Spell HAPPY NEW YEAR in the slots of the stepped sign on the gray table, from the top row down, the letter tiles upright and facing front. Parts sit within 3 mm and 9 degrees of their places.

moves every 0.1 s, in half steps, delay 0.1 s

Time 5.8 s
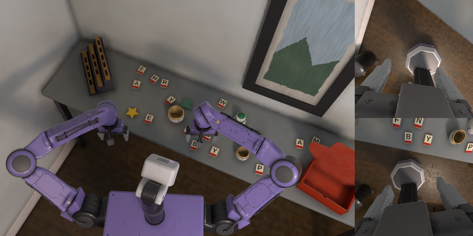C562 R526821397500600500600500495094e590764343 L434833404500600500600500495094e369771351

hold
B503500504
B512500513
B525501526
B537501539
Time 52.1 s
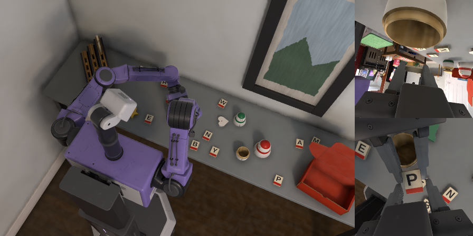C562 R512874446490596528594499535050e503751388 L509873451528560425594500535035e419812466

R502488496 L497494506
R505478491 L492488517
R522466478498504500500 L479478534506506497500e486492505
R545464462496510500500 L462472548513514493500e479484510
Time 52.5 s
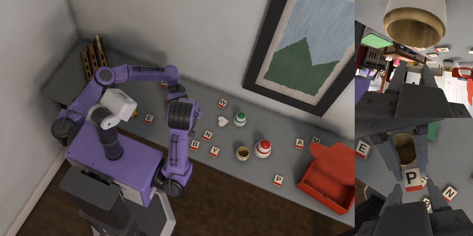C562 R512873445490596528594499535054e503750386 L509872452528560425594500535035e419812466

R573474447494516501500 L444470562523522488500e461472514
R596488435492520501500 L428472569529528485500e453466516
R612502427490522501500 L417476574533530485500e441462518
R617508425490522501500 L413478575533532485500e441464516
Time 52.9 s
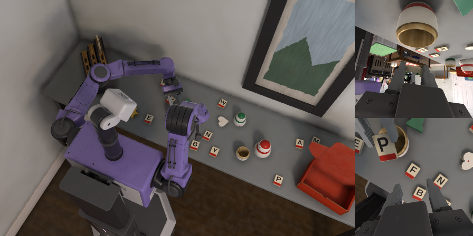C562 R522868438492596526596501528054e503747380 L501867461525566429596491525035e413808468

R619514424490524501500 L411480575533532485500e439466514
R617516425490524499500 L409480575533534485500e437468510
R619516424490524499500 L409482575533534485500e434472508
R619518424490524499500 L409482573533532485500e430474507
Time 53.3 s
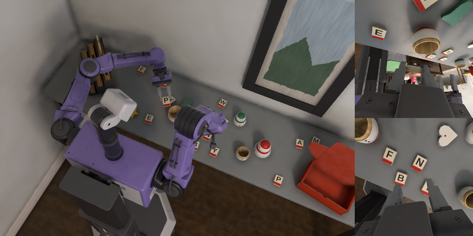C562 R542870425494597522599503515054e512747379 L486864474519577439598479504035e403802471

R619518424490524499500 L409482573533532485500e430478505
R619520424490524499500 L409482573533532485500e426482501
R620520426490524499500 L409482573533532485500e426488499
R620522426490522499500 L409484573533532485500
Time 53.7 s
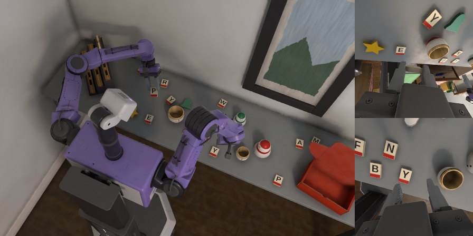C562 R561872413496598517600504501054e521750379 L471861486517586451594471481035e391798472

R620524426490524499500 L409484573533532485500
R620524426490524499500e567540510 L409484573533532485500
R619526424490524499500e567544508 L408484571533532485500
R620526426490522499500e567550508 L408484571533532485500
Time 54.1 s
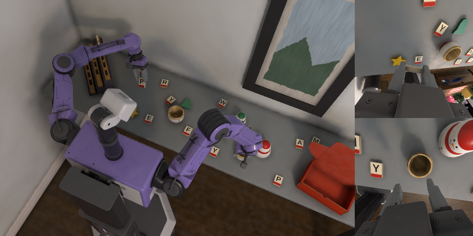C562 R581876401498599512599504487054e533755380 L456858499517592465585468458035e377797471

R620528426490522497500e570554501 L409486573533530485500
R620528426490524497500e570560499 L409486573535530485500
R620530426490524499500e572566495 L409486573535530485500
R618532429492524499500e571572491 L408488571533532485500
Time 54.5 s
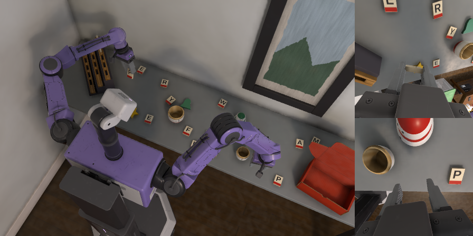C562 R601881389499600507597503474054e544764380 L440856511521596480573471438035e365798468

R608534433492522499500 L406488571533532485500
R593536441492522499500 L407490573533532485500
R566536460494516499500 L407490573533530485500
R540530476496512498500 L407492573533530485500e451530474
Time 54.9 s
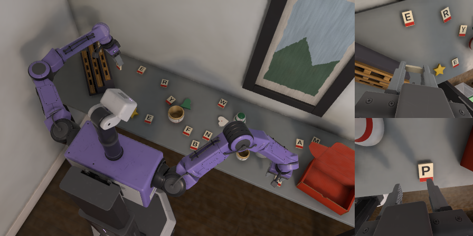C562 R619886377499600502592502462054e556776378 L425854523528596494557479421035e353801463

R517520492 L407494573533532485500e460528478
R506510497 L408500571533532485500
L418510564531528485500
L432520551527524487500
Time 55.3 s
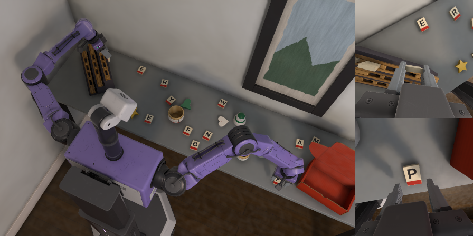C562 R624890374500600500590500457054e559781378 L409853535536593506540490409035e346805460

L459526532519516492500
L481528516
L494520505
hold
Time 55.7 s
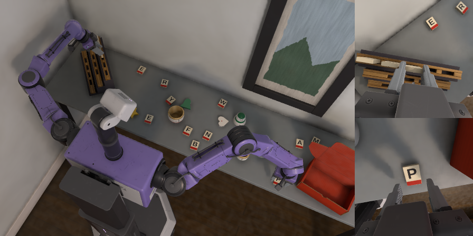C562 R624890374500600500590500457054e559781378 L401856542543589513530500404035e343808458

hold
hold
hold
R500512502 L502502500
R500524504 L502506500
